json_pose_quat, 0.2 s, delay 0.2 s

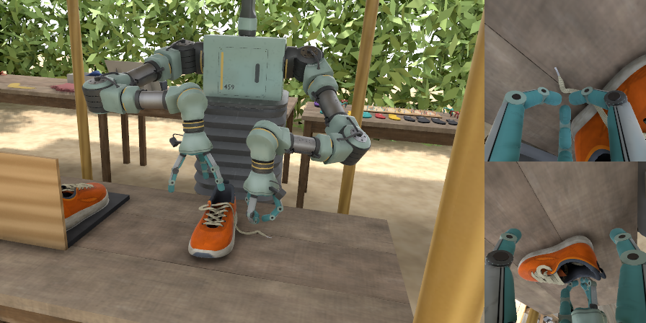R 418 -71 112, 8 13 -99, -50 86 7, 142, tips 0 -82 147, 71 41 146, -71 41 147. L 461 110 33, 0 0 -100, 93 -38 0, 14, tips 0 15 133, 12 -8 132, -13 -8 133. Base. Camera 1448 172 535, -94 -11 -32, -13 99 5
{"right": {"position": [0.418, -0.071, 0.112], "rotation": [0.056, -0.256, 0.964, 0.053], "gripper": 0.142, "thumb": [0.000, -0.082, 0.147], "index": [0.071, 0.041, 0.146], "middle": [-0.071, 0.041, 0.147]}, "left": {"position": [0.461, 0.110, 0.033], "rotation": [0.001, 0.830, 0.558, 0.000], "gripper": 0.014, "thumb": [0.000, 0.015, 0.133], "index": [0.012, -0.008, 0.132], "middle": [-0.013, -0.008, 0.133]}, "base": [0.000, 0.000, 0.000]}

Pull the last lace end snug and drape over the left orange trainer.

{"right": {"position": [0.418, -0.071, 0.111]}, "left": {"position": [0.456, 0.113, -0.006], "rotation": [0.001, 0.842, 0.539, -0.001], "thumb": [0.000, 0.015, 0.132], "index": [0.013, -0.008, 0.132]}}
